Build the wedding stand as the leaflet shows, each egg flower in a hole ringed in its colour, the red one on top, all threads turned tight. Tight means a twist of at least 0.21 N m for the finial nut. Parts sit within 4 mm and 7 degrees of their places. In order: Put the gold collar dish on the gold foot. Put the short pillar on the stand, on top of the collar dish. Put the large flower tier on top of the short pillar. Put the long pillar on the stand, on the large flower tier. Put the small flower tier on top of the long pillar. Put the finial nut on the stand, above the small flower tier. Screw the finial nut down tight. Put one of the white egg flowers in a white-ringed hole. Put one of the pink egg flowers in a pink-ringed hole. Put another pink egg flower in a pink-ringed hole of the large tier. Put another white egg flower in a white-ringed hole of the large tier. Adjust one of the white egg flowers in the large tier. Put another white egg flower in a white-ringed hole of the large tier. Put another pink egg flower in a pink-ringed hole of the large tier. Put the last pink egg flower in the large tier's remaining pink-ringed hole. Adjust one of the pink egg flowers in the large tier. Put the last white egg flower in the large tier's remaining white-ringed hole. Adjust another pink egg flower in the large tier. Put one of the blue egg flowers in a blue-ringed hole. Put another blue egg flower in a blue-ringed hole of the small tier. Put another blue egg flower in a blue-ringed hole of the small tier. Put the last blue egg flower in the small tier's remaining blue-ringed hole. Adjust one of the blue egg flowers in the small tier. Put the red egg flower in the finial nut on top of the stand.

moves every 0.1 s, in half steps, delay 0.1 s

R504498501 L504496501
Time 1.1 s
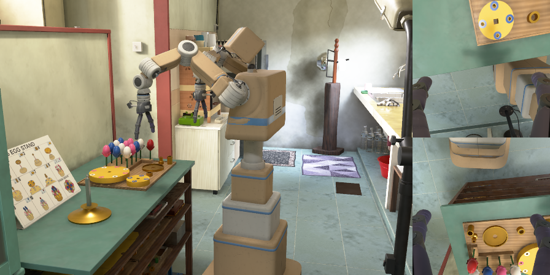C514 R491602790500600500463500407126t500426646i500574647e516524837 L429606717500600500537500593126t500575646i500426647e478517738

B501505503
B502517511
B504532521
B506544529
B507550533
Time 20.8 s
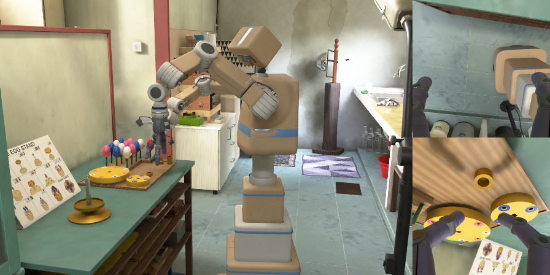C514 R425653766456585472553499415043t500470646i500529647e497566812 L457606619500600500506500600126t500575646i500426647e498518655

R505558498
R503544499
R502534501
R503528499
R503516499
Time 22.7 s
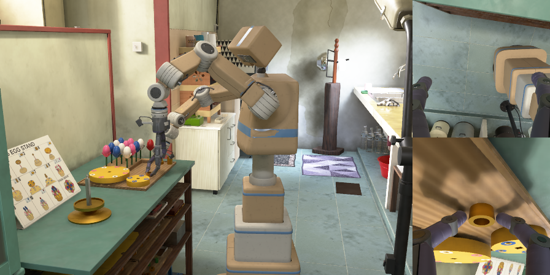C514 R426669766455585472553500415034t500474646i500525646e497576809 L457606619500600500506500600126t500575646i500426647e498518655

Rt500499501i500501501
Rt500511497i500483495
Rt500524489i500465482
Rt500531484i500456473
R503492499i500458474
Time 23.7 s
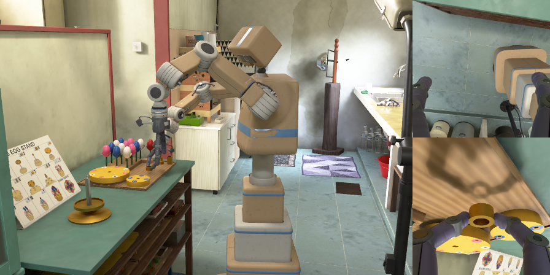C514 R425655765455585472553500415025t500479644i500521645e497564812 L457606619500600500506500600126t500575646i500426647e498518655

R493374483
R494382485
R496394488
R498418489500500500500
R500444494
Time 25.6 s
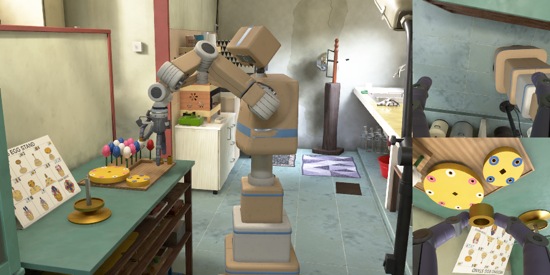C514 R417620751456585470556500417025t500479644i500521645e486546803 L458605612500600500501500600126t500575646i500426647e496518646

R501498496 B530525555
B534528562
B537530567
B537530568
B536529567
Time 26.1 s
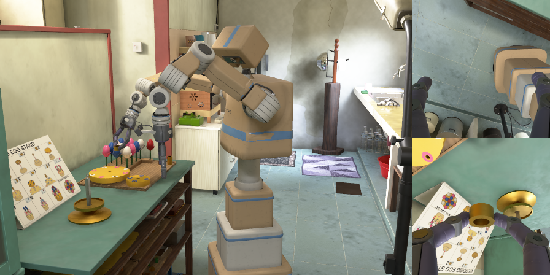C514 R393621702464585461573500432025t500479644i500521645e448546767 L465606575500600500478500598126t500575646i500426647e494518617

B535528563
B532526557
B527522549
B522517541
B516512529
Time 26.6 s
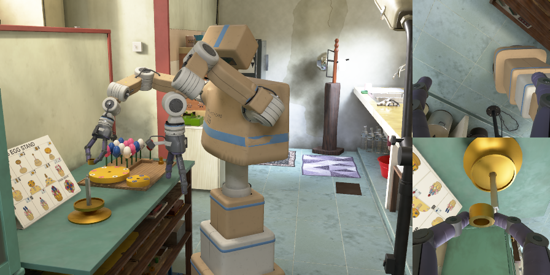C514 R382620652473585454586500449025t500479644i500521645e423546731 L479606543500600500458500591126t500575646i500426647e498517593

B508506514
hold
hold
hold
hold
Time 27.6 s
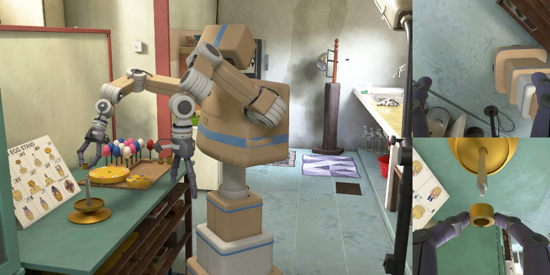C514 R381621643475585453588500453025t500479644i500521645e420547726 L482606539500600500455500589126t500575646i500426647e499518590

R504538506
R503540503
R503536503
R503526503
R504514501
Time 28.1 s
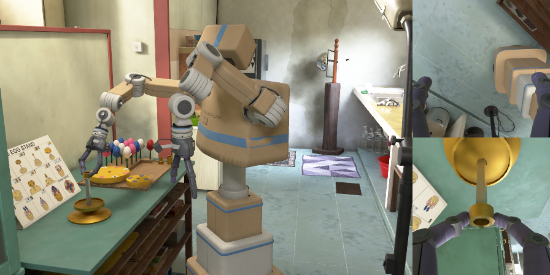C514 R382631644476585453588498453025t500479644i500521645e419553726 L482606539500600500455500589126t500575646i500426647e499518590

hold
hold
hold
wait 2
R502494501
hold
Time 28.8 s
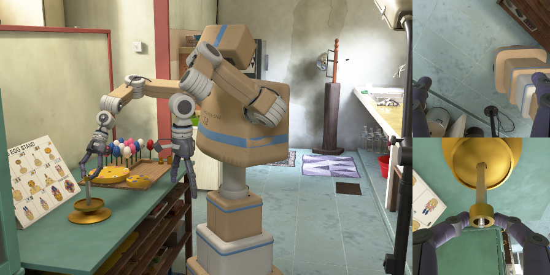C514 R382632644476585453588499452025t500479644i500521645e419553726 L482606539500600500455500589126t500575646i500426647e499518590

R502496501
hold
hold
R502516501t500529486i500455472
R502538501
R502556501
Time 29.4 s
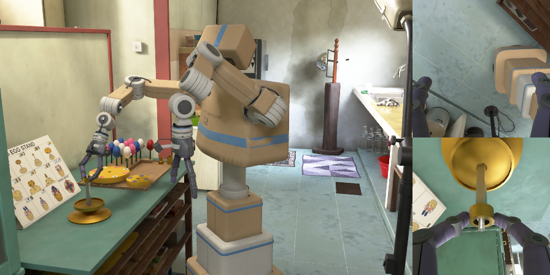C514 R382637644476585453588499453025t500479644i500520645e419556725 L482606539500600500455500589126t500575646i500426647e499518590

R504564501
R504566501
R502560501
R504552501e504532482
R504538501
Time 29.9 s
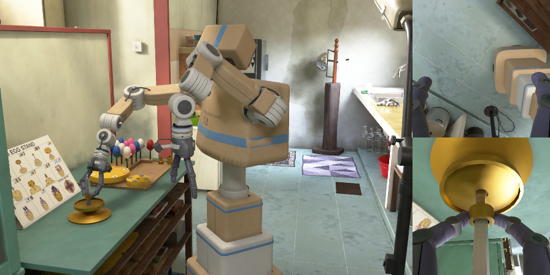C514 R382654644476585453588498453025t500479644i500520645e419567722 L482606539500600500455500589126t500575646i500426647e499518590

R502524501
R501516503
R503506503
hold
hold
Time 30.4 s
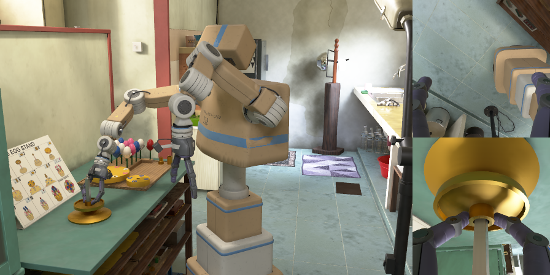C514 R382659644476585453588498453025t500479644i500520645e420570721 L482606539500600500455500589126t500575646i500426647e499518590

R502496501t500516494i500475489 Lt500495500i500505500
Rt500499500i500499500
R502494501t500498500i500502500 Lt500495500i500505500
R503492503499502497500t500496500i500504500 Lt500496500i500504500
R506480508496504494500t500492500i500509500 Li500505500
R507466515492510491500t500490501i500510501 Lt500497500i500504500
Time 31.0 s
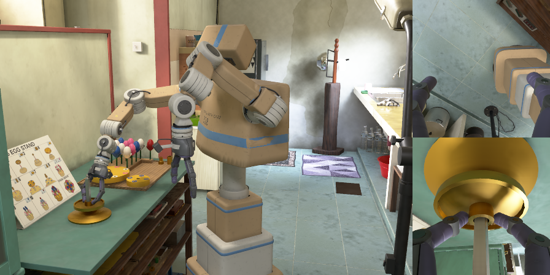C514 R382657644477585452587496451035t500474645i500525646e419569722 L482606539500600500455500589116t500567646i500434647e499518590

R514456528484520484500t500494501i500507501 Lt500497500i500504500
R521452537478528478500 Lt500497500i500504500
R529450538474532472500 Lt500497500i500504500
R536450529470534469500 Lt500497500i500504500
R543454510470536469500 Lt500497500i500504500
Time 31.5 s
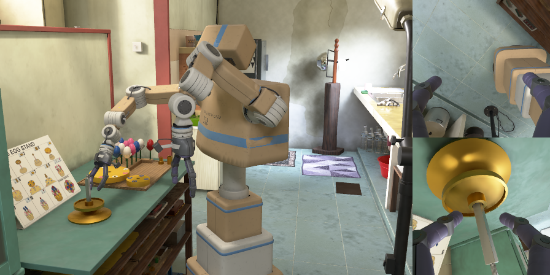C514 R388644652480578441568468434047t500468646i500532647e419567742 L482606539500600500455500589105t500562646i500440647e499518590

R549456491471538467500 Lt500497500i500504500
R553460474471536467500e506510521 Lt500497500i500504500
R553462463469536468500e504514512 Lt500497500i500504500
R544466458469536468500e502518501 Lt500501500i500504500
R533468454471534467500 Lt500503500i500504500
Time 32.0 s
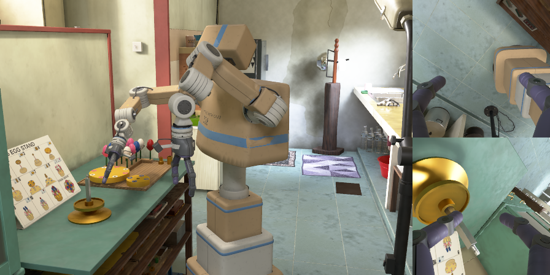C514 R401634645479566428528434431047t500468646i500532647e421570749 L482606539500600500455500589096t500558646i500446647e499518590

R520472448471532462500 Li500504500
R508474446471530461500 Li500504500
R500478445471528462500 Li500504500
R495480441471530461500 Li500505500
R492478438471530461500 Li500505500
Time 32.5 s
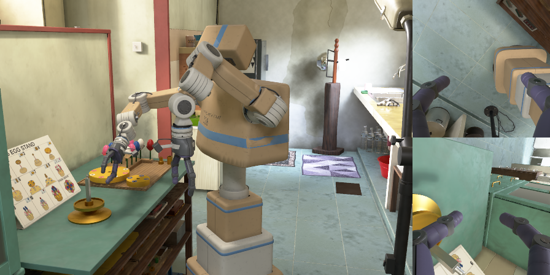C514 R402628630478554418482416449047t500468646i500532647e421577742 L482606539500600500455500589093t500561646i500452647e499518590

R490478437471530462500 Li500505500
R490480442472528463500 Li500505500
R492480442472528463500 Li500505500
R493482451477526469500e507524456 Li500505500
R495484458479522474500e507518462 Li500505500
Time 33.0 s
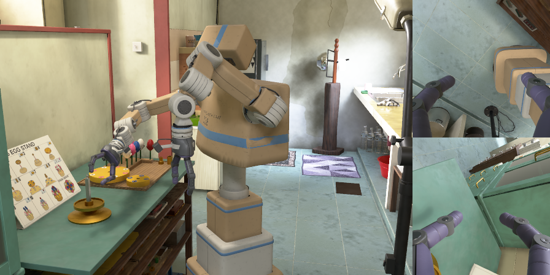C514 R399623613473541413443420480047t500468646i500532647e422585731 L482606539500600500455500589086t500561646i500459647e499518590

R497488472485514482500 Li500505500
R498492482491508490500 Li500505500
R501494492495504496500 Li500505500
Li500505500
Li500505500
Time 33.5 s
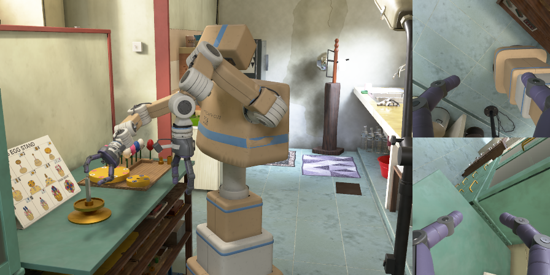C514 R398621608470537412434425491047t500468646i500532647e423587727 L482606539500600500455500589079t500561646i500466647e499518590

Li500505500
Li500505500
Li500505500
L504496501i500506500
R501496503 Li500505500
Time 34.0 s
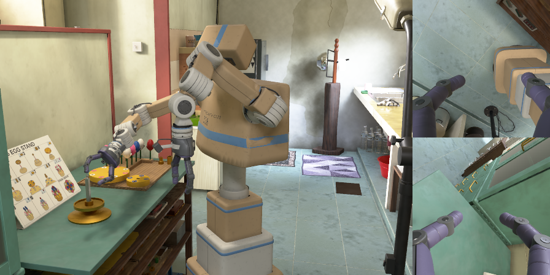C514 R398621609470537412435425491047t500468646i500532647e423587727 L482606539500600500455500589072t500561646i500473647e499518590

L503496503i500505500
Li500506500
Li500506500
Li500506500
Li500506500
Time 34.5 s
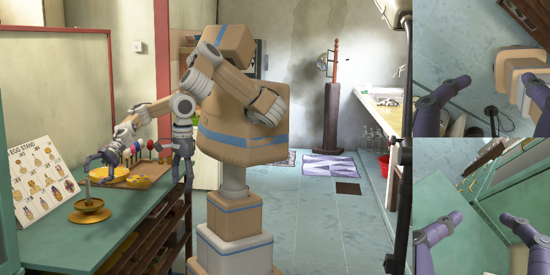C514 R398621609470537412435425491047t500468646i500532647e423587727 L482606539500600500455500589064t500561646i500481647e499517590

Li500506500 B500500496
Li500506500 B500499487
Li500506500 B500498477
Li500506500 B500498469
Li500506500 B501498461
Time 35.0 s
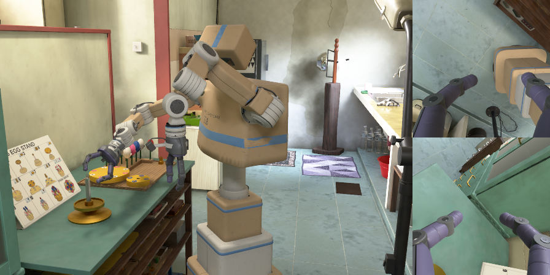C514 R394621618464537414434425495047t500468646i500532647e427587734 L474606542500600500460500592055t500561646i500489647e494517593

Li500506500 B501497452
Lt500488500i500505498 B500496445
Lt500475499i500519489 B500495438
Lt500488500i500502500 B500495432
Lt500494499 B500495426
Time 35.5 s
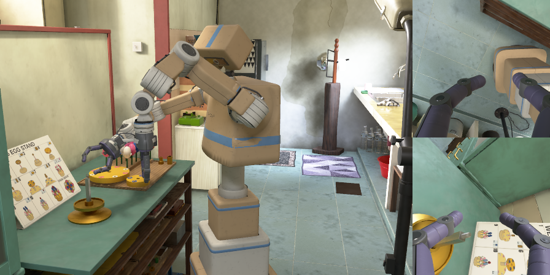C514 R385621650446537424435425509047t500468646i500532647e442587757 L446606559500600500481500598022t500543646i500504642e477517604

Lt500495500 B500495424
Lt500495500 B500494421
Lt500495500 B500494419
Lt500495500 B500494418
Lt500495500 B500494419
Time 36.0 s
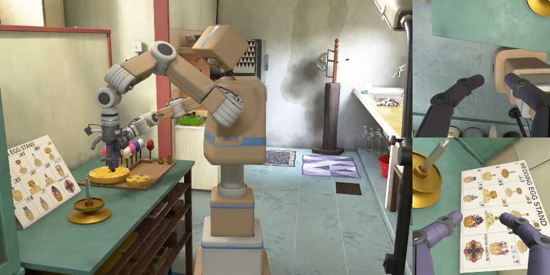C514 R384621696427537443440425528047t500468646i500532647e469587781 L416606591500600500511500599025t500538646i500497647e458517625

Lt500495500 B500494420
Lt500495500 B500495424
Lt500495500 B500495428
L503498497t500495500 B500495431
Lt500495500 B500496438
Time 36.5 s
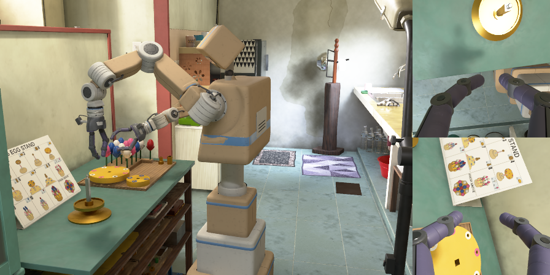C514 R395621738414537466451425544047t500468646i500532647e502587796 L397606629500600500538500592017t500530646i500497647e447517649

Lt500495500 B500496446
Lt500495500 B500497453
Lt500495500 B500498462
Lt500495500 B500498469
Lt500495500 B500498478
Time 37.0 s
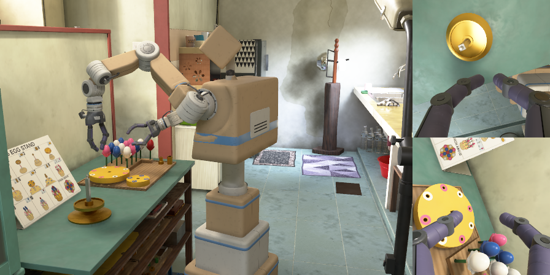C514 R408621761409537481458425551047t500468646i500532647e522587800 L391606653500600500553500585009t500522646i500497647e444517665

Lt500495500 B500499489
Lt500495500
Lt500495500
Lt500495500
Lt500495500
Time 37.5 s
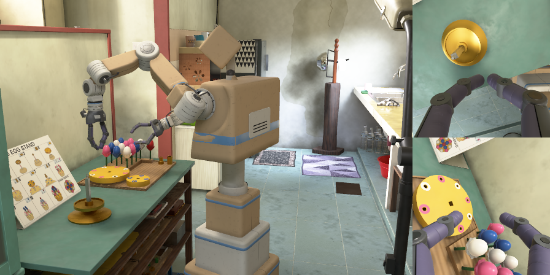C514 R409621764409537483460425552047t500468646i500532647e524587800 L391606655500600500555500584001t500514646i500497647e443517667

Lt500495500
Lt500495500
Lt500494500
Lt500495499i500502499
Lt500491496i500513494
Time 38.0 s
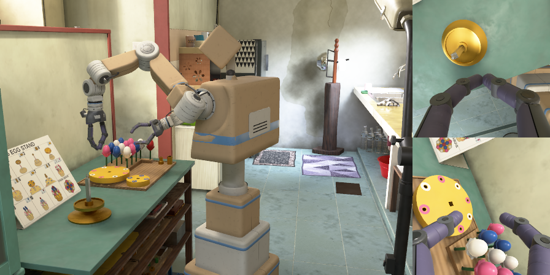C514 R409621764409537483460425552047t500468646i500532647e524587800 L391606655500600500555500584000t500508646i500495647e443517666

Lt500497498i500506497
Lt500497498i500506497
hold
L495496496501500503500t500497498
L474494489501498509500i500505498
L447492476502496520500e480518497
L421486465502496530500e475526500
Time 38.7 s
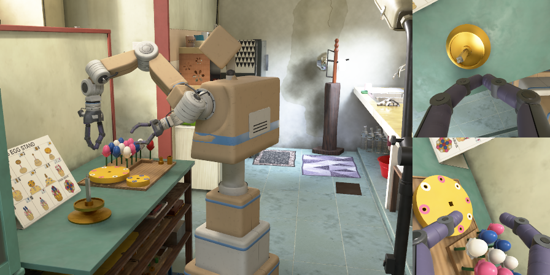C514 R409621764409537483460425552047t500468646i500532647e524587800 L384605653493600501553503585000t500509646i500496647e441519666

L398474453500498538500i500504498e470530496
L379458440497500547500t500497499e464538494
L369444432494504555500e461546495
L368428434488512559500e460548493
L376414443482522559500e460556493
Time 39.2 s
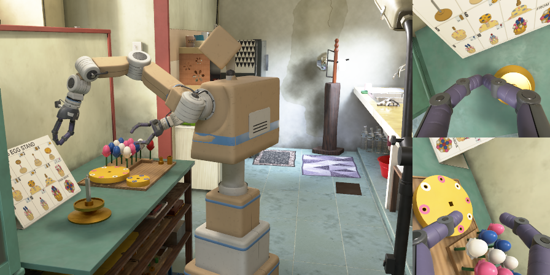C514 R409621764409537483459425552047t500468646i500532647e524587801 L350593637452588497549529582000t500509646i500496647e432528664

L387406459476530557500e459560490
L403408488472538550500e465566492
L423420516469546542500t500498499e467568491
L445444543468552533500e473568493
L465472560470554521500e477566488
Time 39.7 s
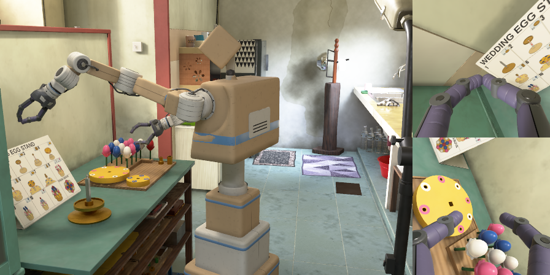C514 R409621763409537483459425552047t500468646i500532647e524587800 L325572636422562503555567550000t500509646i500496646e423544660

L480498571468554512500e482566490
L497522571472550503500e489558490
L508536564476542496500e488546492
L515544556481536494500e492544493
L516540541485528493500e491534495
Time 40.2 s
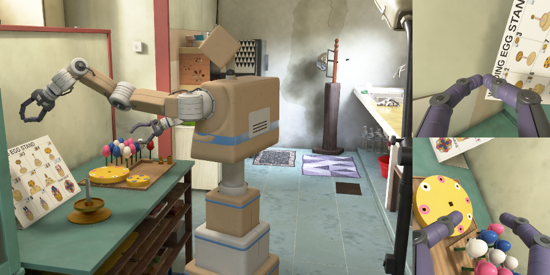C514 R409621763409537483459425552047t500468646i500532647e524587800 L323578654426564520566575505000t500509646i500496646e420558658

L514530526491518495500i500503498e497520497
L511512510497510497500e497508497
hold
L504496499
L504500499
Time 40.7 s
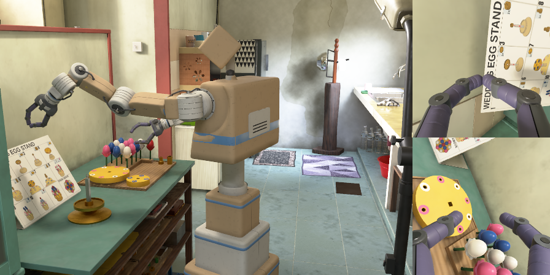C514 R409621763409537483459425552047t500468646i500532647e524587801 L325583658430567524569572496000t500509646i500495646e419561657

hold
hold
hold
L507494498
hold
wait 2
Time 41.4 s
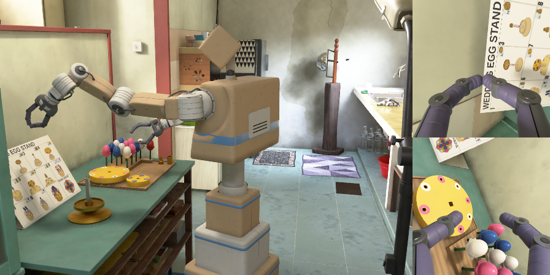C514 R409621763409537483459425552047t500468646i500532647e524587801 L325583658430567524569573496000t500509646i500495646e419561657

L505496498
L497488484494498504500
L481472456485498514500e493512485
L465450423473498524500e486522472
L454430398461498533500e485524463
L455408390447500539500e484532454
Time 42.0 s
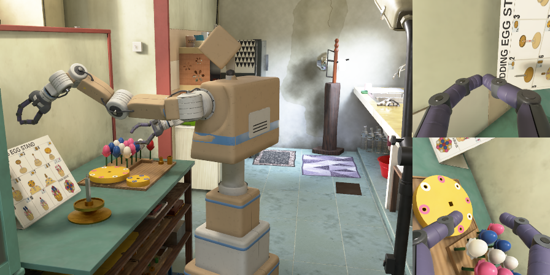C514 R409621764409537483459425552047t500468646i500532647e524587800 L317573643420559511557580483000t500509646i500495646e417564651

L462390394431504542500e484538442
L473384419419510540500e486544434
L483394456408518534500e490546425
L495424496399524523500e495546420
L502468530395528511500e500540420
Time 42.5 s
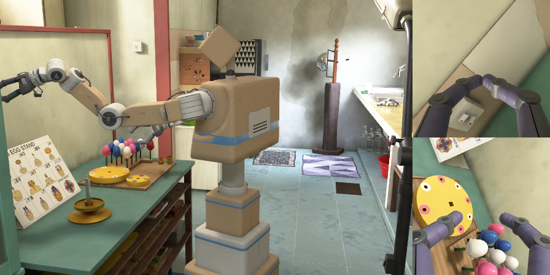C514 R409621763409537483459425552047t500468646i500532647e524587801 L309546625406531487529554421000t500509646i500495646e413573632

L507518549394530500500e506538420
L510566550396530488500e510532421
L515600537405526480500e514526427
L521616520417522476500e512514439
L524612504431518474500e512510451
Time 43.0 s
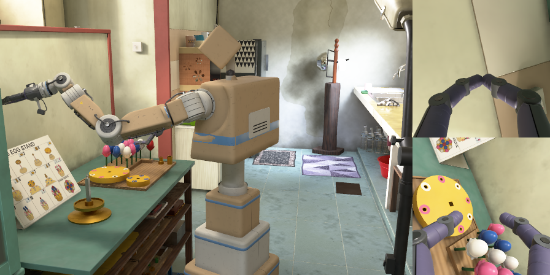C514 R409621763409537483459425552047t500468646i500532647e524587801 L312565635406529483507467406000t500509646i500495646e416581611

L523592493448512478500e510504465
L520562492465508484500
L512526496484504490500
L506506500
hold
